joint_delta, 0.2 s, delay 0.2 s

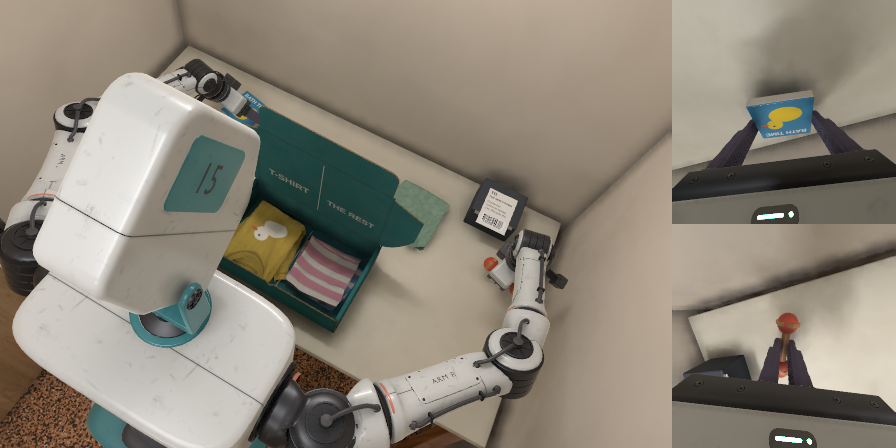R joints 85 45 -110 52 94 -56 -61, 625 -461 47, 24 -9 -97, -91 34 -25, 13. L joints 71 36 -86 49 82 -44 1, 715 332 45, 51 -11 -85, 22 98 0, 99. Torso joints 404. Base. Camera -55 -230 1179, 46 14 -88, 48 -87 11

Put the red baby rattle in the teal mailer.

R593569467682464414593496 L555612484698467364619494 T503 B500500500
